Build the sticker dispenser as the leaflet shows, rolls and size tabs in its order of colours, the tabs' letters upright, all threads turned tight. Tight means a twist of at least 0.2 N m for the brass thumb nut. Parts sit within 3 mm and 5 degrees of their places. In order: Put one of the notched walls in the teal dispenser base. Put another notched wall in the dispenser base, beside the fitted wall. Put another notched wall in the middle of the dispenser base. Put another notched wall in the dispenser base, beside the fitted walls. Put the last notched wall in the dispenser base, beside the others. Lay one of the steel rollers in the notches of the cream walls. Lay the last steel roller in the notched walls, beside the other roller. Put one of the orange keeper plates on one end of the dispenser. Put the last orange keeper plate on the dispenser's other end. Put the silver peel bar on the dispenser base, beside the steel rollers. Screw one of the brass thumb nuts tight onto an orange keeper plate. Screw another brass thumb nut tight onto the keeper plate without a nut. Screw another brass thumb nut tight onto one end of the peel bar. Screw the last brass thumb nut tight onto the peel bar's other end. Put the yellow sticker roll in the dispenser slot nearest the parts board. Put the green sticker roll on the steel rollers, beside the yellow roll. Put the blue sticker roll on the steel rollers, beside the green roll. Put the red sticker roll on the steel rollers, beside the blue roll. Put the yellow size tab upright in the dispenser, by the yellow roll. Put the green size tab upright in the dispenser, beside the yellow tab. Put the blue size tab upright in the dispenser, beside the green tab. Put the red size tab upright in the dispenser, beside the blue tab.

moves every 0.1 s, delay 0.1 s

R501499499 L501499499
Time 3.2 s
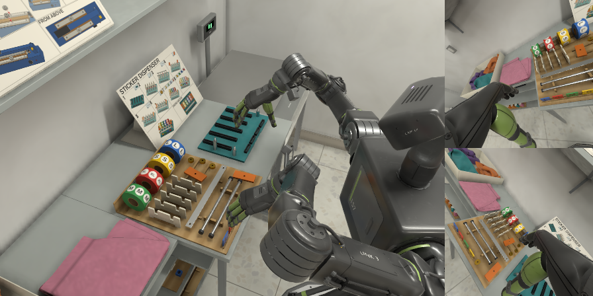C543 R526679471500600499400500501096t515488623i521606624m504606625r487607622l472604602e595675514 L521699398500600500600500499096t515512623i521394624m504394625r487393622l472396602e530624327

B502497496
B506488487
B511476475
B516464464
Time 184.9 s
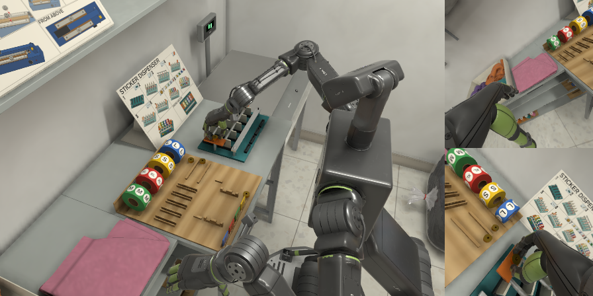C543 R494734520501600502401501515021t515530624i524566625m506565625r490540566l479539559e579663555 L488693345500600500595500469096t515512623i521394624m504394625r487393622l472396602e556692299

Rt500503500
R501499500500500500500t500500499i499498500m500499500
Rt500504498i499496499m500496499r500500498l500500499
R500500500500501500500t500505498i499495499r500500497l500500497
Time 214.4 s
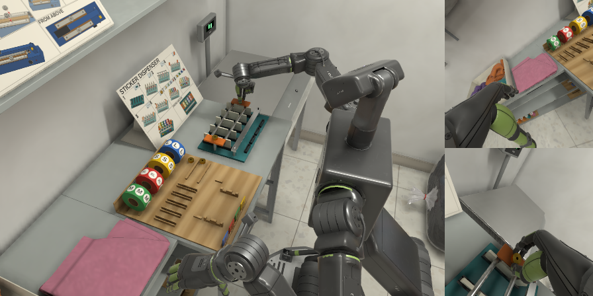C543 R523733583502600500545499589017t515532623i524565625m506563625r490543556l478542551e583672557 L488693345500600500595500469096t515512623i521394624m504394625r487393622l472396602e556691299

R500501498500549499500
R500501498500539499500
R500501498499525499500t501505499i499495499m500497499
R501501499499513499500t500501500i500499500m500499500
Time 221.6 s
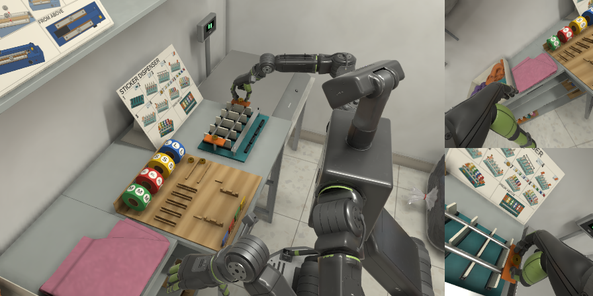C543 R523733583504600500407504535030t515525624i524569625m506570625r490540566l479539560e617676559 L488693345500600500595500469096t515512623i521394624m504394625r487393622l472396602e556692299

R499500502500464500500
R499501501500463500500
R498501501500460501500e473497503 Le499500500
R499503501500456500500
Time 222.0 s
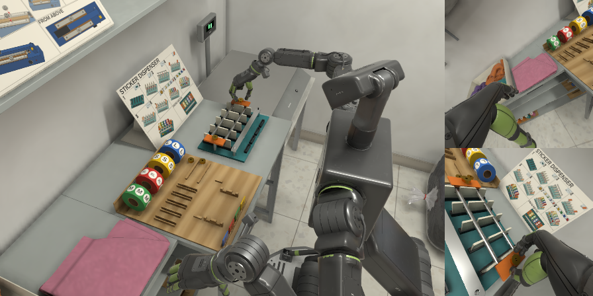C543 R523733583504600500402504480030t515525624i524569625m506570625r490540566l479539560e609676560 L488692345500600500595500469096t515512623i521394624m504394625r487393622l472396602e556692299

R499503501500457500500t500508500i500495500m500491500
R499504499499464500500t500509500m500490500
R499502499499475501500t500504500i500495500m500495500
R500501500500488500500t500498500i500495500
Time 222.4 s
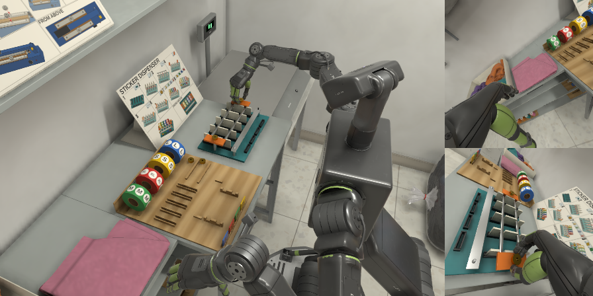C543 R523734584503600499430502429019t515529625i524565625m506563625r490540566l479539560e592677559 L488693345500600500595500469096t515512623i521394624m504394625r487393622l472396602e556692299

R501500500t500501500i500499500m500499500
Rt501506498i499499499m500497499r500500499l500500499
Rt501507499i499498499m500496499r500500497l500500497
Rt501507498i499497499l501500497
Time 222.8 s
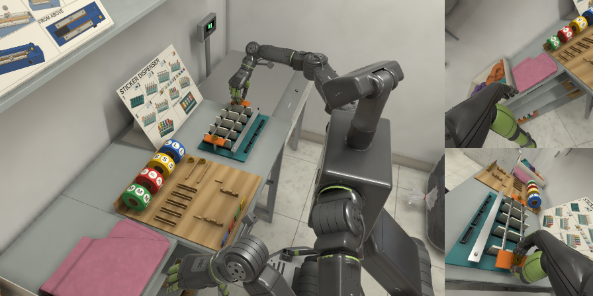C543 R523734584504600499434502425018t515530624i524564625m507562625r490540566l479539559e591677559 L488693345500600500595500469096t515512623i521394624m504394625r487393622l472396602e556692299

R501499500500501500500i500496499m500495498r500500497
R501498500500509500500r500500497l501501497
R501498499500520500500
R501497499501532500500t501508498i499496499m499495498r500500497l500500498
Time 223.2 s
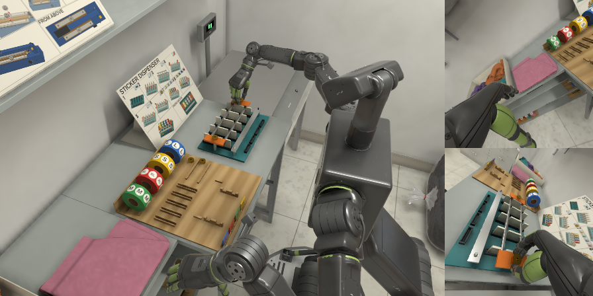C543 R523735584504600499424502435018t514530624i524563625m507562625r490540561l479540555e596677560 L488693345500600500595500469096t515512623i521394624m504394625r487393622l472396602e556692299

R502497499501541500500t501509498r500500497l500500498
R502496499500544501500t502510498i499495499m499494498l500500498
R502496498500541501500r500501498l500501498
R501496498501538500500m500493497
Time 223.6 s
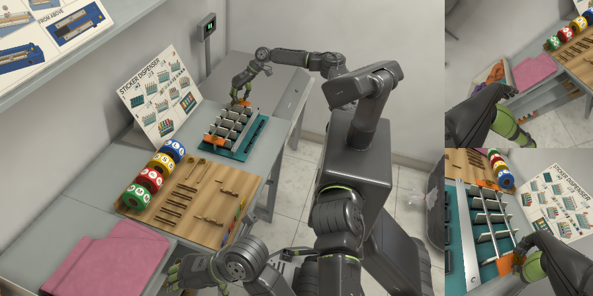C543 R523735584504600500401504484017t514532624i524564625m506563626r490540558l479540553e613677559 L488693345500600500595500469096t515512623i521394624m504394625r487393622l472396602e556692299

R500497497500537500500i499494498r499501499l500501499
R500497497500537501500
R500497496500537501500m500492497r500501499l500501499
R500497496500539500500
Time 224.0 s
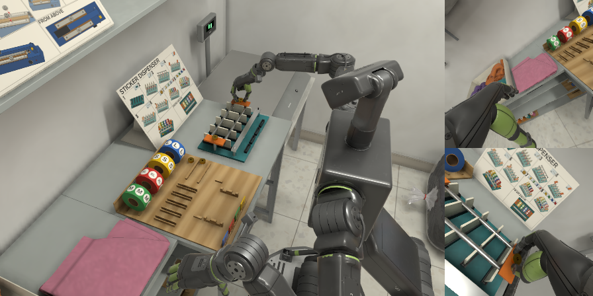C543 R523735584504600500408504540017t514532624i524564625m506563626r490541557l479541552e617677559 L488692345500600500595500469096t515512623i521394624m504394625r487393622l472396602e556692299

R500497496501541500500
R500498496501544500500t502507498i499493498r499501499e478495502
R499498496500548499500e466492503 Le501499500
R499499496500552499500e458493502
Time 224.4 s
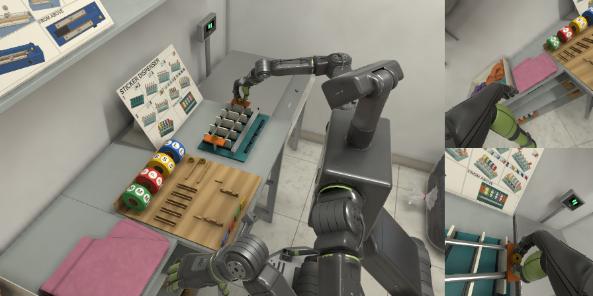C543 R523734584503600500451502587017t515532624i524565625m507563626r490542556l478541551e608675560 L488692345500600500595500469096t515512623i521394624m504394625r487393622l472396602e556691299

R499499496501553499500e452495499
R499499497501552499500e450496496
R499499497500552499500
R499500497500553499500
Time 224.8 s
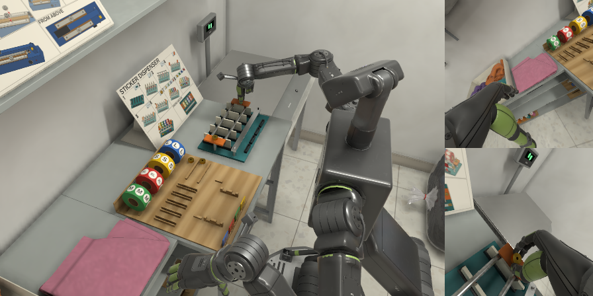C543 R523734584503600501528499596017t515532624i524565625m507563626r490542556l478541551e588674558 L488693345500600500595500469096t515512623i521394624m504394625r487393622l472396602e556692299

R499500498500553499500e454503487
R499500498500546499500
R499500498500536500500
R500500498500524500500t500504499i499497499m500497499
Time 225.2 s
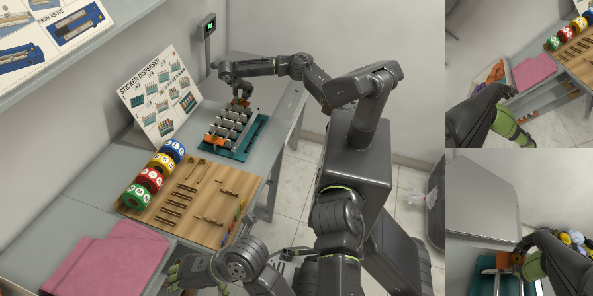C543 R523734583503600501585497553016t516531624i524564625m507562625r490542556l478541551e572676554 L488693345500600500595500469096t515512623i521394624m504394625r487393622l472396602e556692299

R501500498500511500500t500501500i500501500m500501500
R501500498500497500500t500498500i500502500m500502500
R501499499500483500500t500496500i500504500m500504500
R501498500500469500500t500494500i500505500m500507500r500499502l500499501e523493509
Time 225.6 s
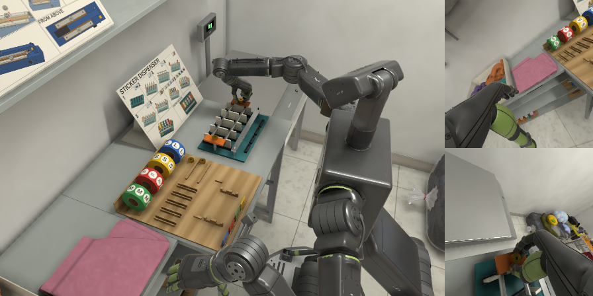C543 R523734583503600501586497550021t516530624i524567625m507564625r490542556l478541551e572676554 L488693345500600500595500469096t515512623i521394624m504394625r487393622l472396602e556692299

R501496500500457500500t500495500i500505500r501497503l500499504
R501495499499450500500i500501500m500503500r500499506l500499503
R501496499499449500500r500500504l501499506
R501496500500449500500r500499503l501499504
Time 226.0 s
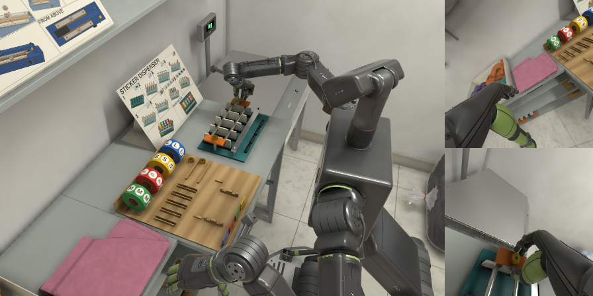C543 R523733583503600500541498591030t516525624i524571625m507569625r490540561l478540554e589674559 L488693345500600500595500469096t515512623i521394624m504394625r487393622l472396602e556691299

R501497500500449501500r500500502l501499504
R500498500499448501500r500500502l500500502
R500498501499448501500r500500502
R501498501500451501500r500500502l500500501
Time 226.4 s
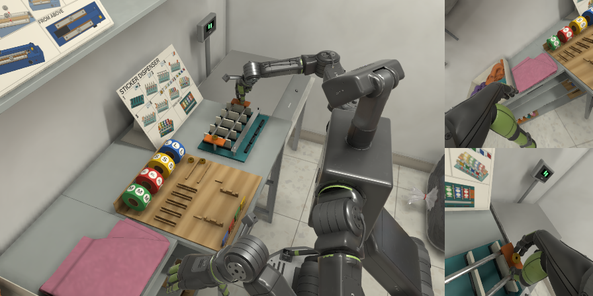C543 R523732583504600500455502589030t516525624i524570625m507569625r490540564l478539559e609675560 L488693345500600500595500469096t515512623i521394624m504394625r487393622l472396602e556691299

R501498501500455501500r500500502
R500499502499459501500
R499499502499462501500
R499499502500463501500
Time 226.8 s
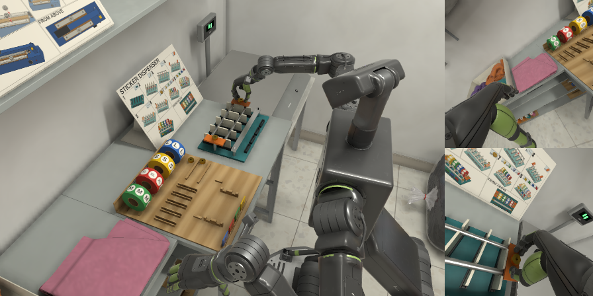C543 R523732583504600500413504550030t516525624i524570625m507569625r490540566l478539560e617676559 L488692345500600500595500469096t515512623i521394624m504394625r487393622l472396602e556691299

R499499503500463501500
R499500502499462500500
R500501501500462500500
R499501501500460501500e473497503 Le500500499
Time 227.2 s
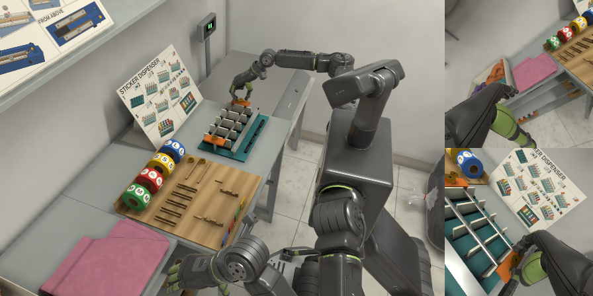C543 R523733583504600500401504487030t516525624i524570625m507569625r490540566l478539560e612677559 L488692345500600500595500469096t515512623i521394624m504394625r487393622l472396602e556691299

R499503501500456500500
R498501501500457501500t499504500i499491500m500495500
R499504499499464500500i500490500
R500503500500475500500t500504500i500495500m500495500
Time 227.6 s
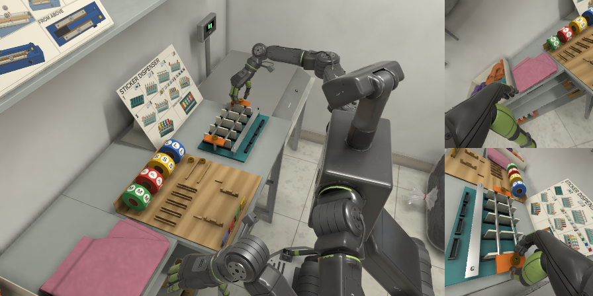C543 R523734584503600499427502432022t515527624i524564626m507566625r490540566l478539560e595677560 L488692345500600500595500469096t515512623i521394624m504394625r487393622l472396602e556691299

R500501500500488500500t500504500i500500499m500495500
Rt500501500i499498500m500499500
R501499500t500505499i499495499m500498499r500501498l500500498
Rt501506498i499494499r500500497l501500497
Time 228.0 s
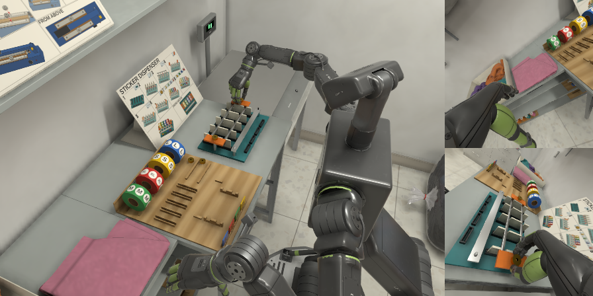C543 R523734584503600499434501425019t515529624i524563626m507564626r490540566l478539559e591677559 L488693345500600500595500469096t515512623i521394624m504394625r487393622l472396602e556691299

Rt501506498m499497498r500500497
Rr500500497l501501497
R501499501r500500497
Rr500500497l500500498
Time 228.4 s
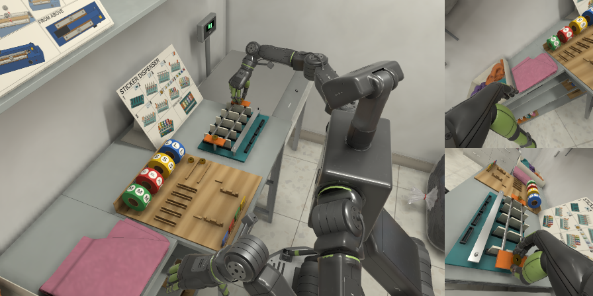C543 R523734584504600499434502425018t515529624i524562626m506563625r490540562l479540556e591677559 L488693345500600500595500469096t515512623i521394624m504394625r487393622l472396602e556691299

Rr500500497l500500498
Rt500507498i499494498m500497499l500500498
Rt500508498i499493498m500496499r500501497l500501498
R501499501501501500500l500501498
R501499501501509500500
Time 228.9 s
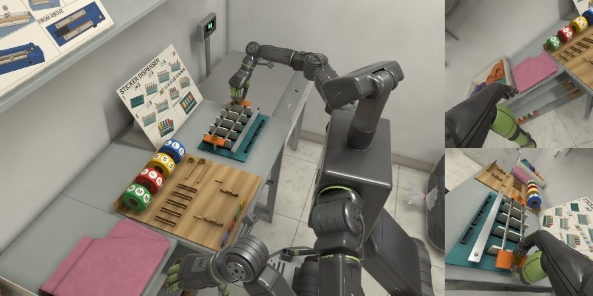C543 R523734584504600500434502425017t515530624i524562626m506563625r490541557l478541552e591677559 L488693345500600500595500469096t515512623i521394624m504394625r487393622l472396602e556691299

R501498500500519500500r500501499l500501499
R502498500500531500500l500501499
R502497500501542500500
R502497500501544500500r499501499
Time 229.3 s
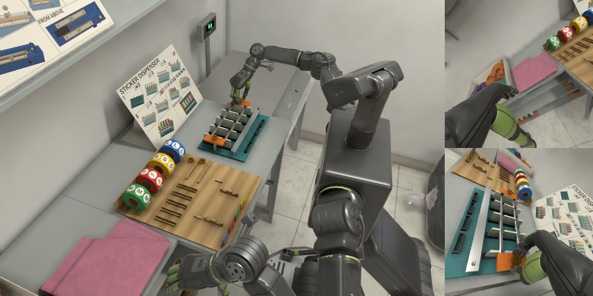C543 R523734584504600500412504453017t514531623i524562626m506563625r490542557l478542551e606677560 L488693345500600500595500469096t515512623i521394624m504394625r487393622l472396602e556691299

R501497500500541501500
R501497499500539501500i498492498m500495498r500501499
R501497498500537501500
R501497498500537500500r500501500
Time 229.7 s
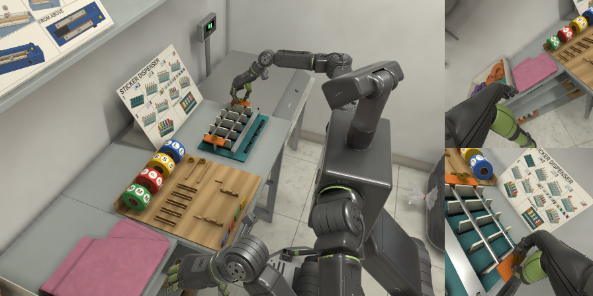C543 R523734583504600500401504513017t514531623i524562626m506564625r490542556l478542551e617677559 L488693345500600500595500469096t515512623i521394624m504394625r487393622l472396602e556691299

R501497498501537500500
R501498498501538500500t503506499m500494497
R501498498500541500500e488495502
R501499498500544500500t502505499 Le498502501
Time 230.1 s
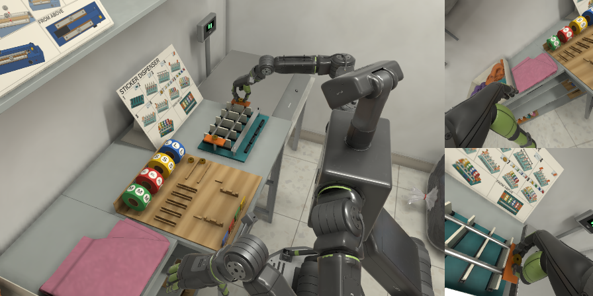C543 R523734583503600499429503571016t514532623i524563626m506564625r490543556l478542551e615676559 L488692345500600500595500469096t515512623i521394624m504394625r487393622l472396602e556691299

R501499497501548499500i498491497e468493503 Le497503501
R501499497501551499500
R500500498501551499500i498491497
R501500497500551499500e451493496
